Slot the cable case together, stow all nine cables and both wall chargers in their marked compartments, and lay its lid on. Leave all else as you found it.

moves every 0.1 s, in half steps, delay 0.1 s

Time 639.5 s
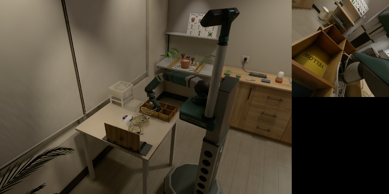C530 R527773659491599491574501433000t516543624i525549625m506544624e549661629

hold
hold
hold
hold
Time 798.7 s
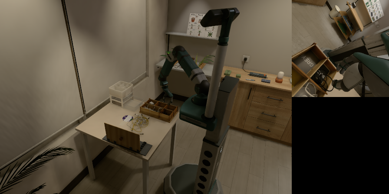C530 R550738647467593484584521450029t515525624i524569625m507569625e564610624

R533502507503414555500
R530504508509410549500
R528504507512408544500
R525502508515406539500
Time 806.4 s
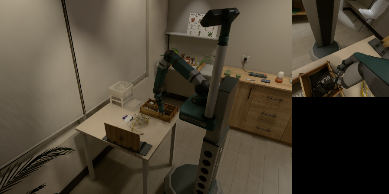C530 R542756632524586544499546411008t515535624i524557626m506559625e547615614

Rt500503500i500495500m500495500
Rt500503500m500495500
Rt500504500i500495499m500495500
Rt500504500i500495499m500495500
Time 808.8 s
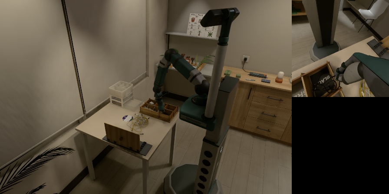C530 R542753632524586544499546411000t514542624i524547625m504548625e548612613

hold
hold
hold
R505498507517536507500
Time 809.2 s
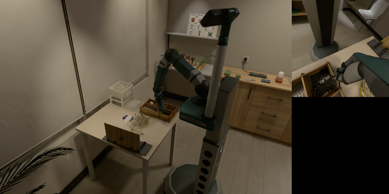C530 R542753632524586544499546411000t514542624i524547625m504548625e548613613

R510496515531572514500
R513498517533592515500
R511502518527596513500
R508506518521600512500
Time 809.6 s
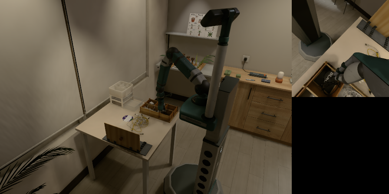C530 R544752634540580544455559433000t514542624i524547625m504548625e551610613

R508506518515600514500
R511506518514598515500
R511508518512600516500
R511508518510600519500
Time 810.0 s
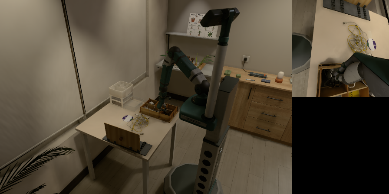C530 R547754637555582518419557486000t514542624i523547625m504548625e555609616

R512508519509600521500
R515508518508598523500
R518510517507598525500
R519516516508594530500
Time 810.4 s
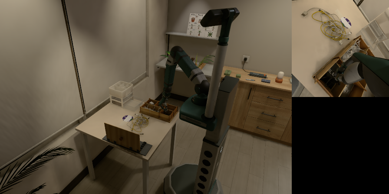C530 R549756640539590483427542554000t514542624i523547625m504548625e561610622

R519526511512588535500
R515540506519558532500
R509554501526526527500
R505562496532506521500
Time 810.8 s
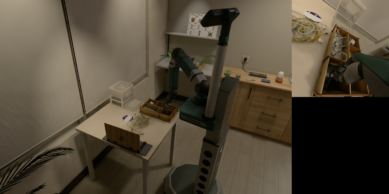C530 R550764641510598483451520585000t514542624i523547625m504548625e563619628

R504558493531500518500
R504538493520498509500
R502516497
hold
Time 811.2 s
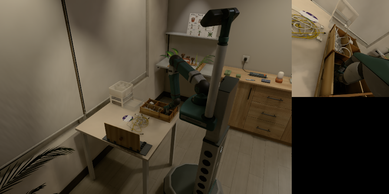C530 R551772641502600496450504586000t514542624i523547625m504548625e560631632

R500502500502500501500t503516494i498493497m501493496
Rt502510496i499495498m502495497
Rt502509497i499496498m501496498
hold
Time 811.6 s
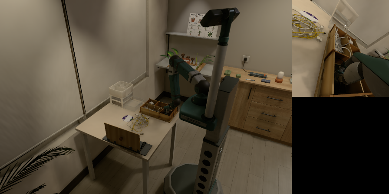C530 R551772641501600497450503586000t515542624i524547625m507548626e560632633

hold
R500498500t501505498i499499500m500499498
R500494500t500494500i501509502m501509501
R500492500t500484500i500518501m501518500
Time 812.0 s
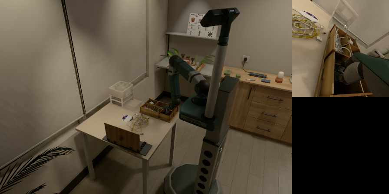C530 R551772641501600497450503586000t515543624i525550626m506550625e560631632

R500492500t500482501i499517500
R500492500i500514499m500513500
R500492500i499508499m499508500
R500490500m499503500
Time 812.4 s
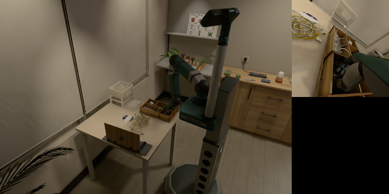C530 R551770641502600497450503586026t515526625i524567626m507568625e560630632

R500486500
R499482497m500499500
R500476496
R505468491
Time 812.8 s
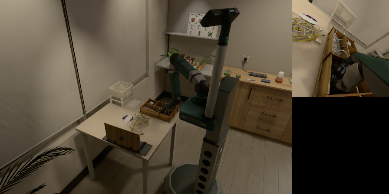C530 R551767641501600497450503586029t515525625i523569625m506569625e561627631

R508464486
R509458484
R507454488
R507464492
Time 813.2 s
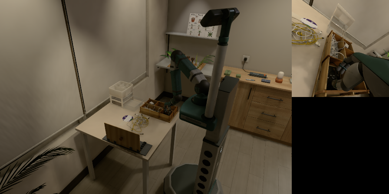C530 R552758638501600497450503586030t515525625i523569625m506569625e563617628

R502484497
R500496500
hold
hold
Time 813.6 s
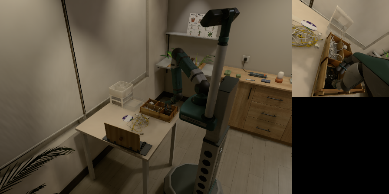C530 R553756638501600497450503586030t515525625i523569625m506569625e564615627

hold
hold
hold
R500466500
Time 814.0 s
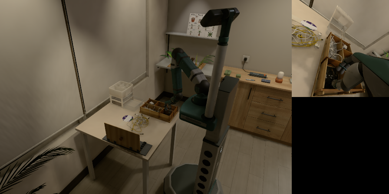C530 R553756637501600497450503586030t515525625i523569625m506569625e564615627

R502434501498500499500
R505416503497502498500
R513424510490506494500
R533450531471514486500
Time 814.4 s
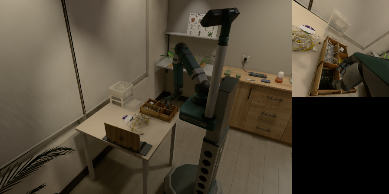C530 R554741638503600494451507587030t515525625i523569625m506569625e570599617

R555480553453522477500
R569500564442526473500
R572506563440526476500
R550504541460518486500
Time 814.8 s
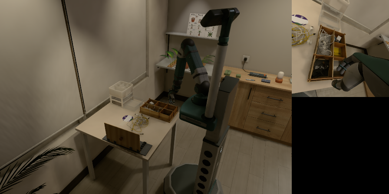C530 R565739646514592463467540586030t515525625i523569625m506569625e579594617

hold
R506500501498500499500
hold
hold
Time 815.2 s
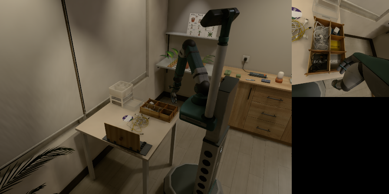C530 R569739649516586451474551582030t515525625i523569625m506569625e582597621

hold
hold
R454504499500488500500t500503499m500499500
R409510498500476500500t501509498i500497499m500496499
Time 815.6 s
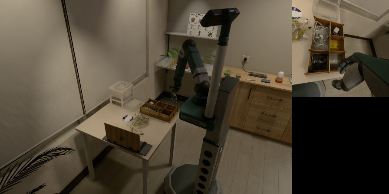C530 R567739650517586452472551581029t515525624i523569625m506569625e581598621

R384512497500470500500t500503500i500499500m500499500
R385510495500470500500t500507499i500497500m500497499
R387508495500472500500t499496501i500500501m500501501
R386510494500474500500
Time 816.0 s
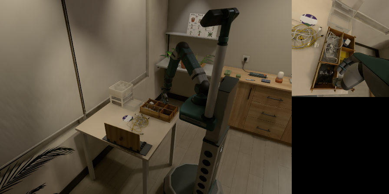C530 R544741649527586456455552573020t515531624i523567625m506566625e567603619

R385510495500476500500
R385510495500476500500t500498500
R386510496502478501500
R387510495502480501500
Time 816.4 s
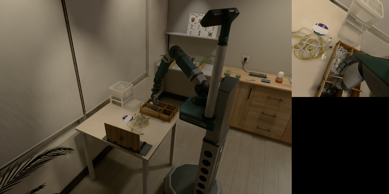C530 R521743649534585461443552564026t515527624i523568626m506567626e554610616

R387510495502482501500
R394510496500484500500
R432506497500490500500
R473502498
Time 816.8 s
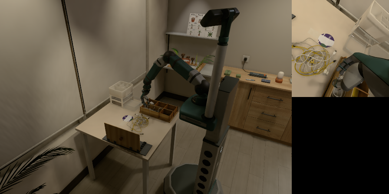C530 R502745648539585465437552557026t515526624i523568626m506567626e546617614

hold
hold
R495508481497460494500t500504500i500496499m500496499
R488514461495420485500t501504499i500497499m500497499
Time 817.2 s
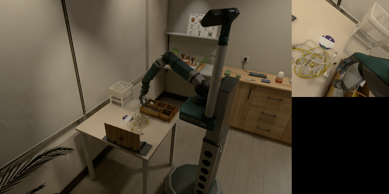C530 R500746647543585469432553551024t515527624i523567625m506567626e543619613

R485518450489400482500t500503500i500497500m500497500
R485516450488398484500t501504499i500498500m500498499
R487516451486398485500t500500501m500499500
R490514450483398485500t500504499i500498499m500497499
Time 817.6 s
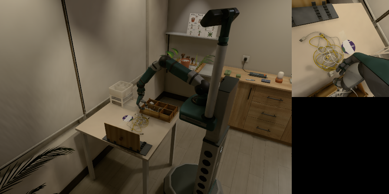C530 R498748639563578498422563499017t515531624i523564625m506563625e538624609

R491516451482398487500t500498500i500501500m500501500
R495516453478398490500t500499501i500501501m500501501
R497514454476400490500t500498501
R498514452473400491500
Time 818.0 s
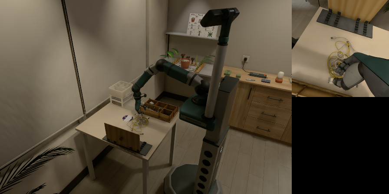C530 R497751630558575533450564441018t515530624i523564625m506564625e532629603

R497514454470400492500
R496514456467402493500
R497514457465404493500
R498512460460404493500
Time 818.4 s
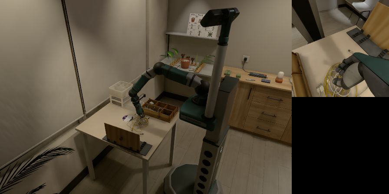C530 R495755620528583548515546412018t515530624i523564626m506564626e526634596

R498512460457404494500
R495516460455408494500
R493524464452412495500
R493536468454420496500
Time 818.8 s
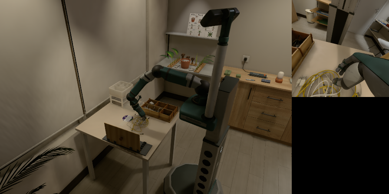C530 R493758612507594533565521427018t515530624i523564626m506564626e524637592

R497552482468448500500
R499560495486478501500
R501542503
R501516503500500500500
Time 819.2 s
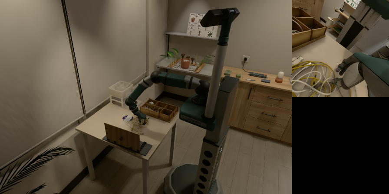C530 R492769608500599515585508448018t515530624i523564626m506564626e522650591

hold
hold
R499516502
R500530504500502500500
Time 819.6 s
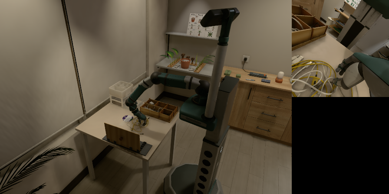C530 R492770608500599515585508448018t515530624i523564626m506564626e522651592

R501534505
R501528505
R501516503
hold
